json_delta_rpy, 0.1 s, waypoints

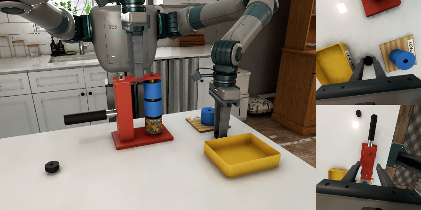R 564 -16 224, 0 0 -100, -100 -9 0, 64. L 637 235 16, 0 0 -100, -100 8 0, 32. Base. Camera 1287 -101 388, -92 19 -35, 21 98 -2

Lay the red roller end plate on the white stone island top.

{"right": {"position": {"x": 0.9, "y": -0.3, "z": -12.1}, "rotation": {"roll": 0.2, "pitch": 0.0, "yaw": 0.1}}, "left": {"position": {"x": -0.2, "y": -0.6, "z": -2.2}, "rotation": {"roll": -0.2, "pitch": 0.0, "yaw": -0.1}, "grip": 0.00}, "base": {"forward": -0.3, "left": -0.2, "turn_left": 0.0}}
